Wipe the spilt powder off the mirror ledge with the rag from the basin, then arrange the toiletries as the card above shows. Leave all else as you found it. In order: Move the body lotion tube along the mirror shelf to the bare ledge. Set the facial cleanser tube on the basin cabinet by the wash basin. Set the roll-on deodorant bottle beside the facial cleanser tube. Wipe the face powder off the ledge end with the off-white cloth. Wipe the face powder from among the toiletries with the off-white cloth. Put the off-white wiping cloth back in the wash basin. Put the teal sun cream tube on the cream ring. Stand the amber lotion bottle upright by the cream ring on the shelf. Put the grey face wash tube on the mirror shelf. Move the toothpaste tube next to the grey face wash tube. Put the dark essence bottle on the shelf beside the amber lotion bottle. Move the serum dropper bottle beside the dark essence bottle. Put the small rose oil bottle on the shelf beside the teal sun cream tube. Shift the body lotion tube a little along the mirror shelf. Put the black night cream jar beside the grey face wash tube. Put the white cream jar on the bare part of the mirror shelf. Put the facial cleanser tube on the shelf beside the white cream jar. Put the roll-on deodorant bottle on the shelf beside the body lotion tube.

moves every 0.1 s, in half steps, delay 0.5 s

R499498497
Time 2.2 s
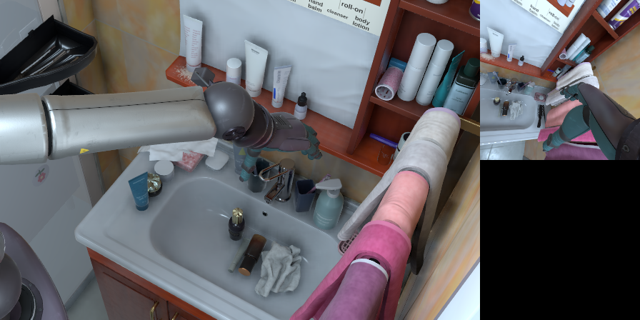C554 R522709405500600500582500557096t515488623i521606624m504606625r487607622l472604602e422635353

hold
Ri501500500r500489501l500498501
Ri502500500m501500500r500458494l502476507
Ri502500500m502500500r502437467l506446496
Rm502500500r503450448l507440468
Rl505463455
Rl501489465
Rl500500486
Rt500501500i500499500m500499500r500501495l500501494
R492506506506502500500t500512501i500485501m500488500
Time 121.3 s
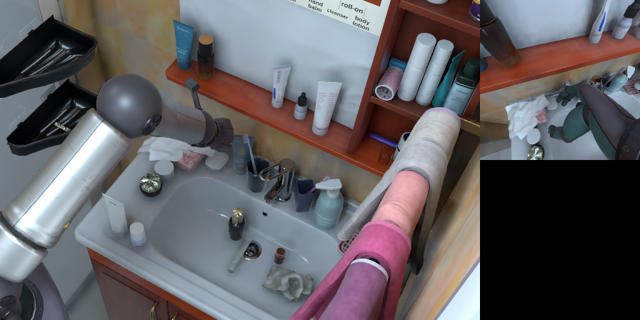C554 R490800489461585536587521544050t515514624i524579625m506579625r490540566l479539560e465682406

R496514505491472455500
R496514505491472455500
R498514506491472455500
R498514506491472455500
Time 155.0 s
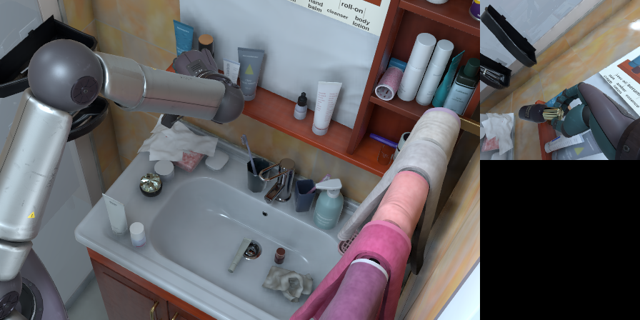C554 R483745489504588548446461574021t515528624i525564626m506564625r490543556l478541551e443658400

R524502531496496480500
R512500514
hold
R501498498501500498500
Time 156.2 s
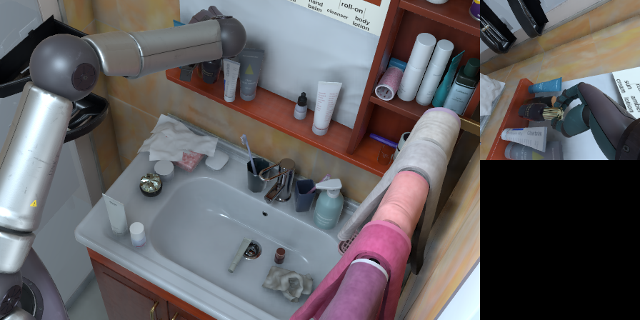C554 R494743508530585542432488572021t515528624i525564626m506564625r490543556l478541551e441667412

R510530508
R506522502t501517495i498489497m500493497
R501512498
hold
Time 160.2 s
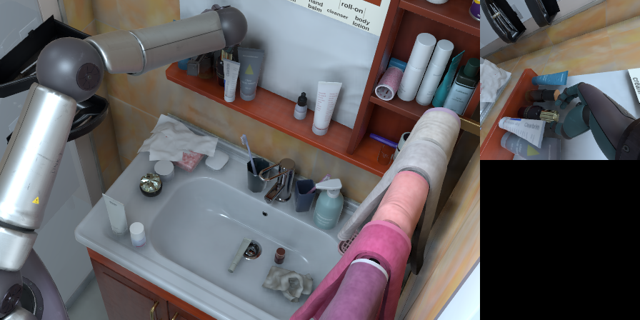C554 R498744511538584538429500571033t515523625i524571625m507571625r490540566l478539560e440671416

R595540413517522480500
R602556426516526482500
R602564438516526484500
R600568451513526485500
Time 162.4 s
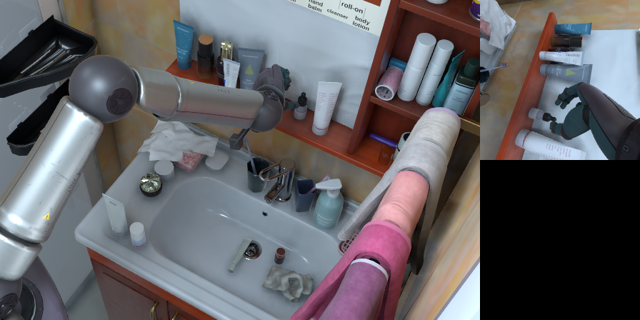C554 R538760486566565538450500586035t515522625i524571625m507572626r490540566l478539560e457674407

hold
hold
hold
hold
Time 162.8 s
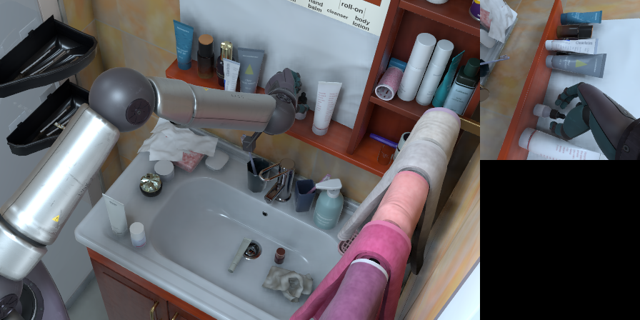C554 R544765489566565538450500586035t515522625i524571625m507572626r490540566l478539560e461682409

Rt500506500i500495500m500494500
hold
Rt500506500i500495500m500494500
Rt500505500i500495500m500494500
Rt500505500i500495500m500494500
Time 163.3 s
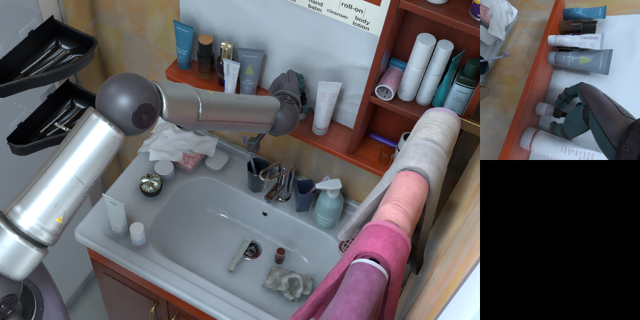C554 R545767490566565538450500586035t515522625i524571625m507572626r490540566l478539560e462684410

Rt500505500i500495500m500494500
Rt500501500m500499500
Rt500507498i499497499m499497498r500500499l500500499
Rt501514496i499495498m499494497r500500497l501500497
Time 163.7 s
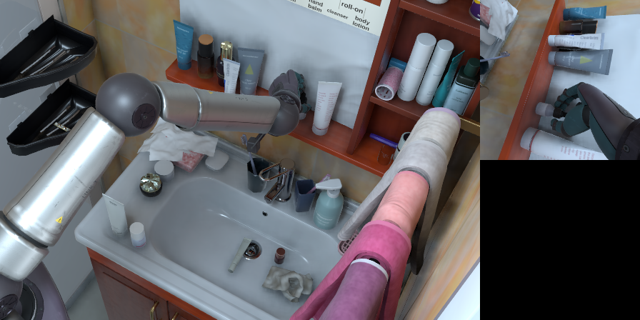C554 R545767490566565538450500586021t515529625i524565625m507564626r490540566l478539560e462684410

Rt502519493i499492497m499492496
R497490495t502518494m500492496r500500497l501501497
R492478493500498500500i498491497m500490496r500500497l501501497
R473464491500492500500
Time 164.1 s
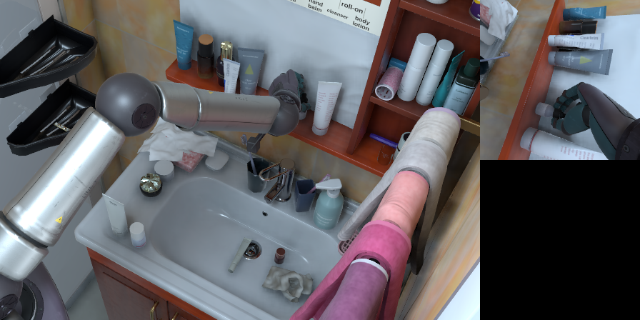C554 R545767490566565538450500586017t515530625i524562626m506561626r490540566l478539559e462684410

R444458486497486501500m499491497r500500497l500500498
R411454484495478503500
R383458483492474504500r500501497l500500498
R365462488492470506500
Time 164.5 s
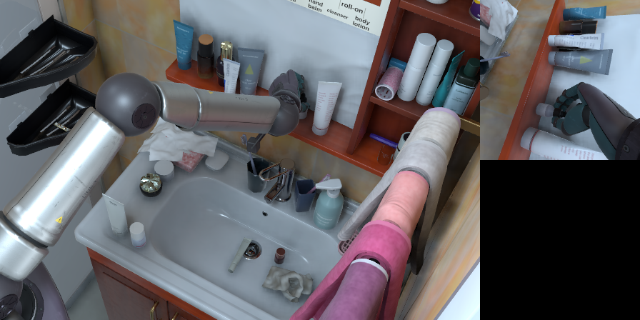C554 R545766490566565538449500586014t515532624i524562625m506560625r490540562l479540556e462683409

R355468493494468506500
R353476507494466504500t501517494r499501498l500501499
R354486522499464504500
R366498545501462503500
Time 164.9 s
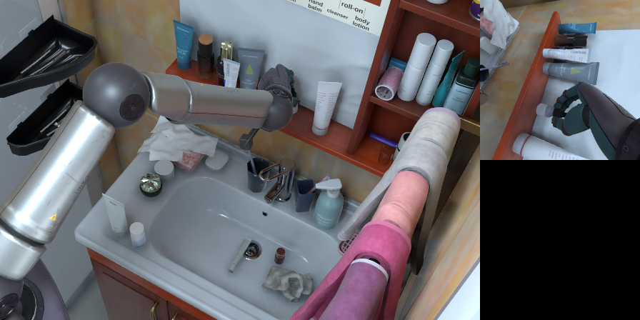C554 R534760488562566543441502581014t515532624i523562625m506560626r490541559l479540553e456674407

R382514567504464501500r500502499l500501499
R408524577506468500500
R436530574507476498500
R461524557507484498500
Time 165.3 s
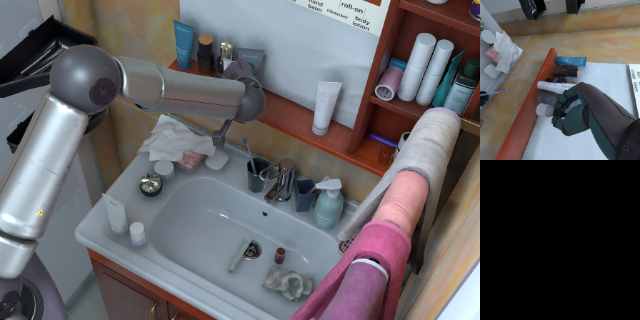C554 R511756489552569551428503570014t515532624i523562625m505560626r490542556l479541552e447665405

R481514532t500517495
hold
R495500503
hold
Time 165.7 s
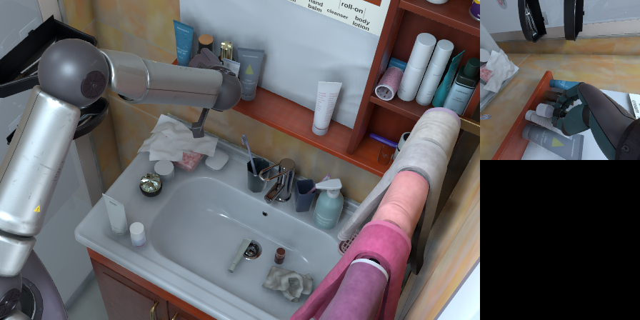C554 R495759500542567561417501556014t515532624i523562625m505560626r490543556l478542551e445667409

hold
hold
R497504510497498503500
R493512521494494504500
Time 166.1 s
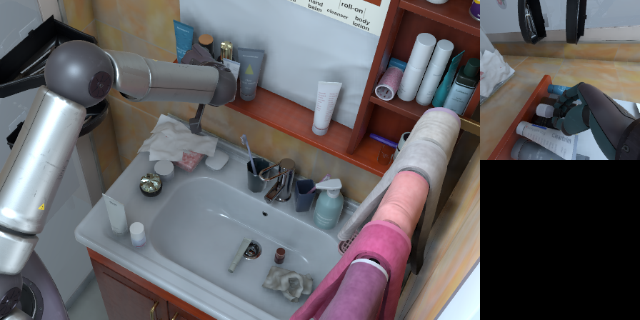C554 R492761505540566564415500553014t514532624i523562625m505560626r490543556l478542551e446670411

R493522527494494504500
R496526524497494503500
R498526514
R499520504500498500500
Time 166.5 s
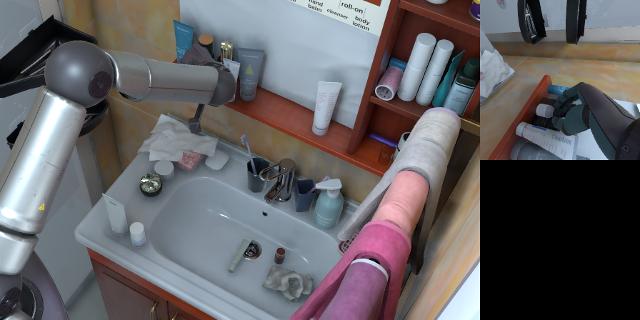C554 R492761505540566564415500553014t514532624i523562625m505560626r490543556l478542551e446670412

R499512497
R499506497
hold
hold
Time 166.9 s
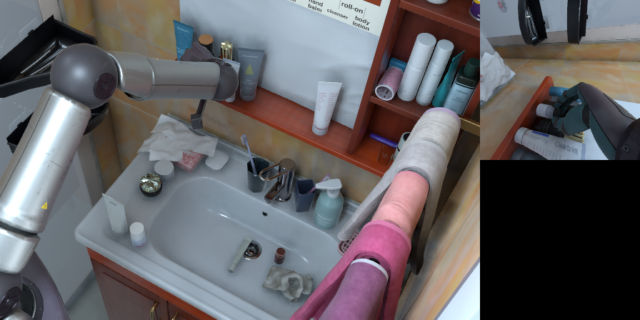C554 R491765510536569563413500550014t514532624i523562625m505560626r490543556l478542551e447675415

hold
hold
Rt501513496i499493498m500493497
Rt500504499i500498499m500498499
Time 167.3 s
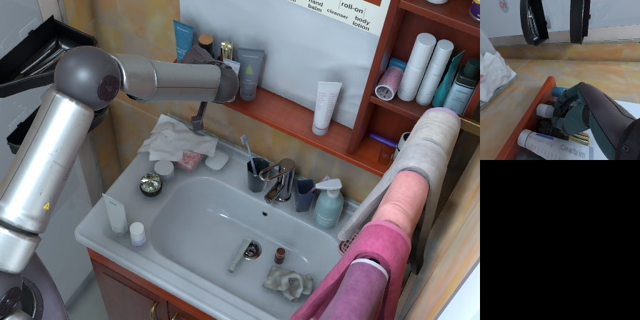C554 R491767510536569563413500550014t514532624i523562625m505560626r490543556l478542551e447676416

Rt500499500i500501500m500501500
Rt500497500i500503500m500503500
Rt500496500i500505500m500505500
Rt501494500i500507500m500509500r500498504l500499504
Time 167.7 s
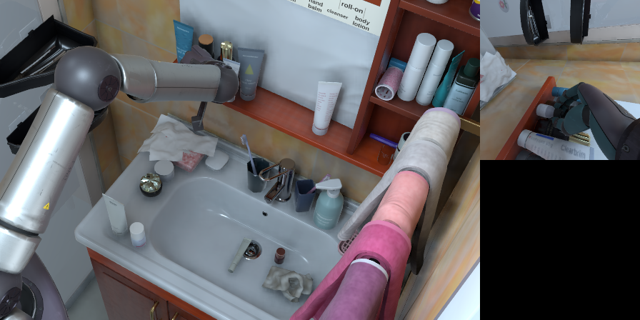C554 R491767510536569563413500550014t514532624i523562625m505560626r490543556l478542551e447677416

Ri500504500m500506500r500499503l500499503
Rt501498500m501503500r500498507l501498505
Rr500499504l500500503
Rr500500504l500500503
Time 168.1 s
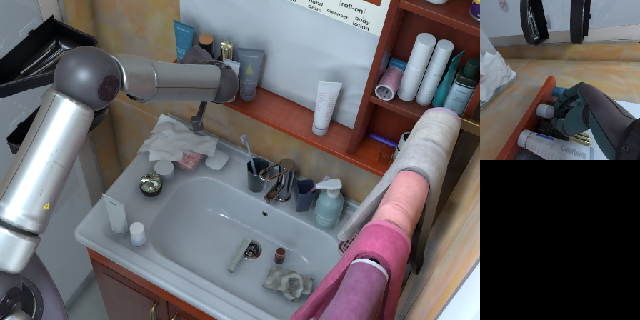C554 R491767510536569563413500550021t514529625i523565625m505563626r490543556l478542551e447677416

Rr500500502l500500502
Rr500500502
Rl501500501
Rr500500502l501500501
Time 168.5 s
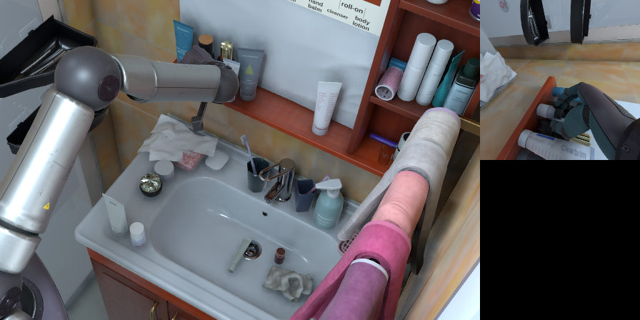C554 R491767510536569563413500550030t514524625i523569625m506569626r490541562l478540556e447677416

Rr500499501
R499496496t500496500i501504500m500504500r500499501l500499501
R494488487
R488478477i500503500
R484468465
R483468456499500502500
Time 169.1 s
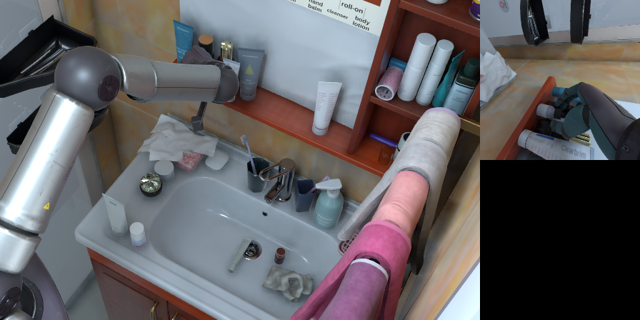C554 R491767510536569563413500550030t515525625i523569625m506569626r490541566l479540559e447677416

R491486443500498506500
R502512429499498510500
R514542410499500516500
R523566398498504520500
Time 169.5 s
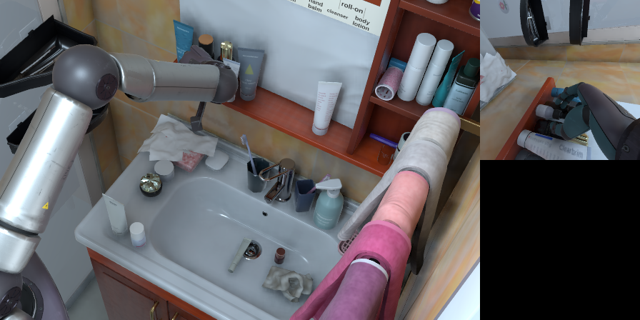C554 R490765508536569563413500550037t514521625i524573625m506573626r490540566l478539559e446673414

R528584394495510522500
R532592395493514521500
R535600400492520518500
R537606405493524517500
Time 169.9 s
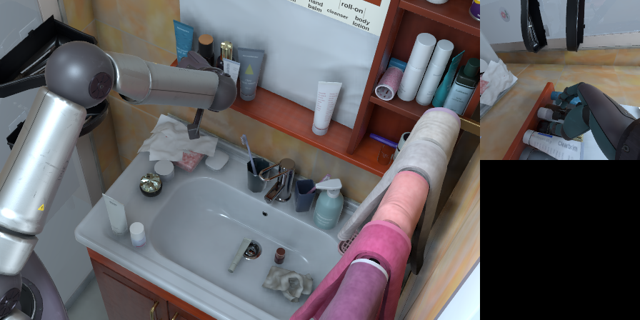C554 R489765498533570563413497549037t514521625i523573625m506573626r490540566l478539559e448670410

R540610414491528514500
R542614421489532513500
R544616428488536511500
R548620431487540508500
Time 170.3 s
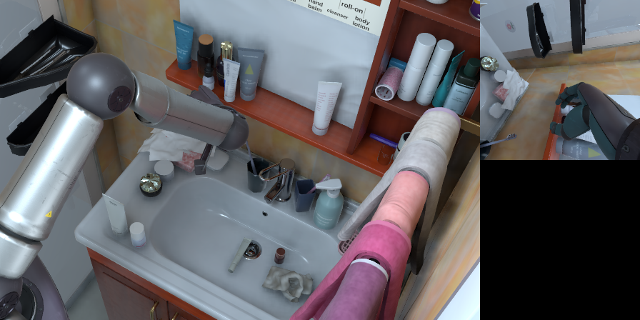C554 R494779482528576559417488555037t514521625i523573625m506573626r490540566l478539559e456674408

R548620438487542506500
R550622443488544505500
R552624450489546501500
R555626455488546498500
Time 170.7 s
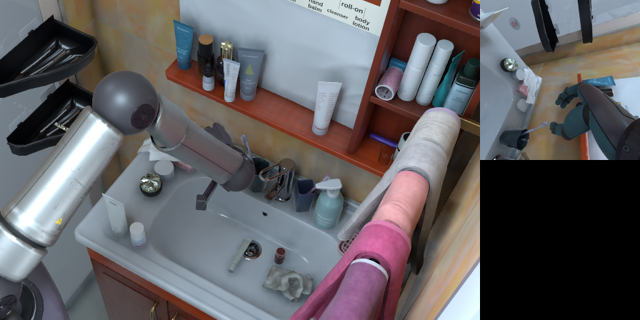C554 R501797469531581550428486568037t514521625i523573625m506573626r490540566l478539559e464683408

R557626460489548496500
R560626463489548494500
R563626468492550493500
R564626470492550491500
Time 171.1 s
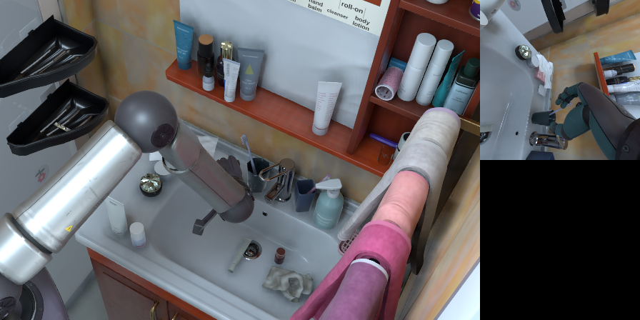C554 R510817460539585536446489584037t514521625i523573625m506573626r490540566l478539559e471695408

R564624477493548489500
R563618481494544487500
R557602487495534488500
R547578490499524491500
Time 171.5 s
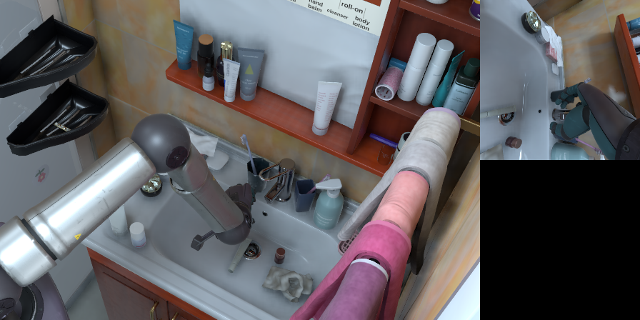C554 R519837454548586520469495595037t514521625i523573625m506573626r490540566l478539559e475710409

R531548495500514494500
hold
hold
hold
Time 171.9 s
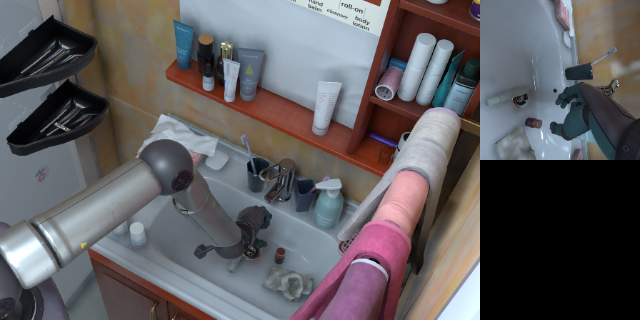C554 R530856450555583504493500600037t514521625i523573625m506573626r490540566l478539559e474729410

hold
hold
hold
hold
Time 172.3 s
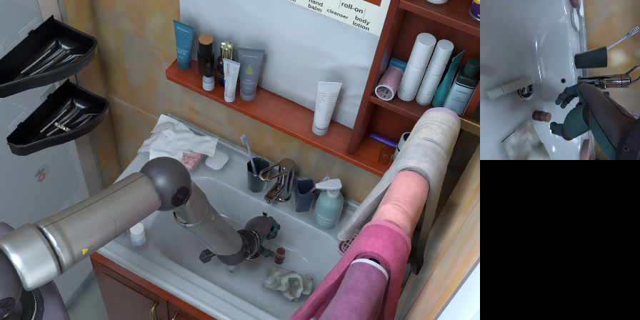C554 R534862450557582500499500600037t514521625i523573625m506573626r490540566l478539559e473737409

hold
hold
R500500500
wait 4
R511516497
R522534497
R531546495
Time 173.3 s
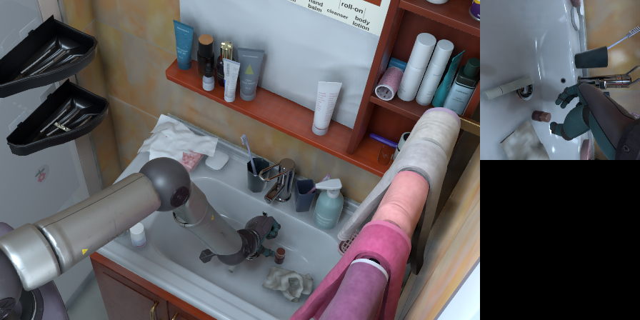C554 R534862450558582501499500600037t514521625i523573625m506573626r490540566l478539559e473738409

R533548496
R530542497
R528538497
R520524498
hold
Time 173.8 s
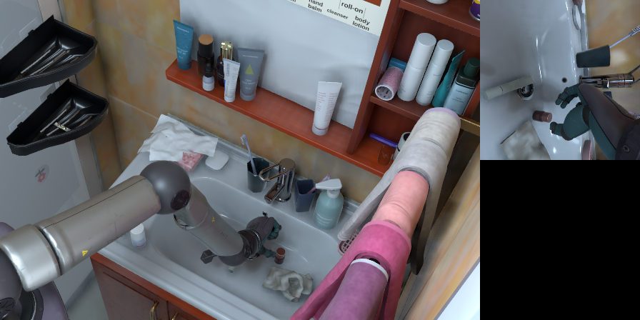C554 R536865450557582500499500600037t514521625i523573625m506573626r490540566l478539559e474743407

hold
hold
hold
Rt501506500i500496500m500494500
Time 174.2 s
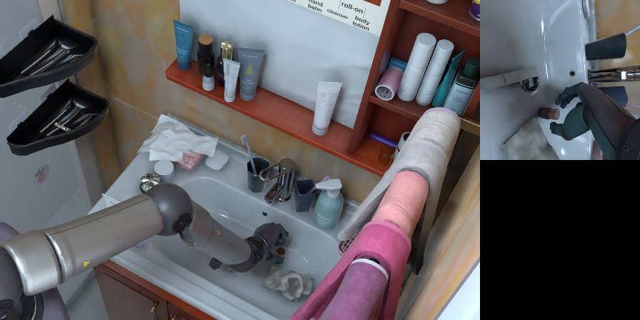C554 R541872450557582500499500600037t514521625i523573625m506573626r490540566l478539559e474753402

hold
Rt500506500i500496500m500494499
Rt500505500i500496500m500494499
Rt500505500i500496500m500494500
Rt500504500i500496500
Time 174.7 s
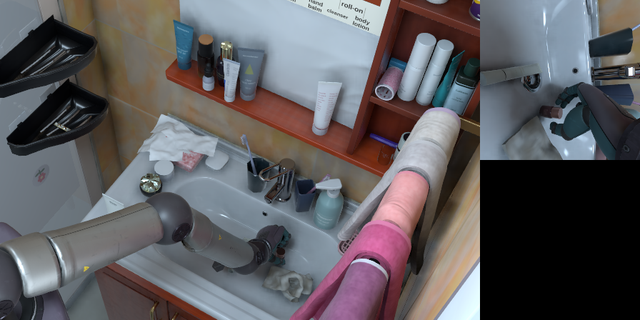C554 R542873450557582500499500600037t514521625i523573625m506573626r490540566l478539559e474754401

Rt500505500i500496500m500495500
Rt500500499i501500500m500494500
Rt500505499i500499500m500498499
Rt501512497i499496499m499497498r500500498l501500499
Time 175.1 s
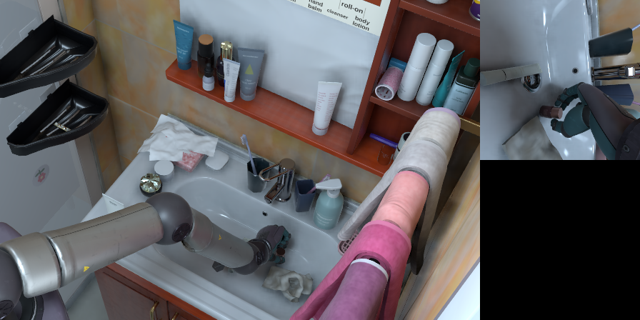C554 R542873450557582501499500600022t515528625i523567625m506565625r490540566l478539559e474754401

Rt502518495i499493498m499495497r500500497l501500497
Rt501513496i499494498r500500497
Rt501513496i499493498m500493497r500500497l501500497
R496484499i499492498r500500497
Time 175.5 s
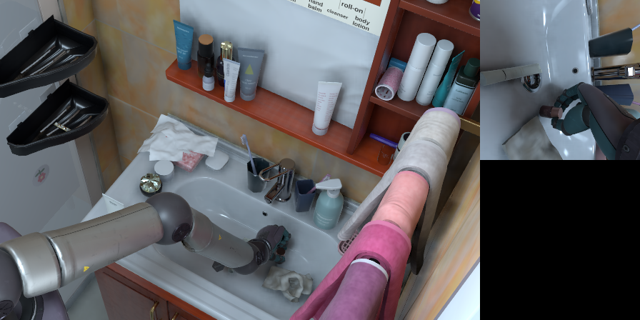C554 R542873450557582501499500600019t515529625i524565625m507560626r490540566l478539559e474754401

R492468498502498501500r500500497l501501498
R481440500504488501500r500500497l500500498
R466416500507480504500t501514496l500500498
R449392500509468505500i499492498r500501497l500500498
